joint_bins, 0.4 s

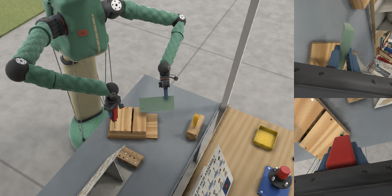R joints 106 38 -125 116 -89 61 51, 670 -132 251, -1 1 -100, 39 -92 -1, 42. L joints 42 66 -67 123 37 -43 -53, 699 273 182, 61 -34 -72, 61 -37 70, 18. Torso joints 850. Base. Camera 1763 -688 1612, -57 42 -71, 58 81 2

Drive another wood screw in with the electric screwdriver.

126 125 130 95 144 130 149 74 128 128 128 128 127 128 128 0 129 128 128 128
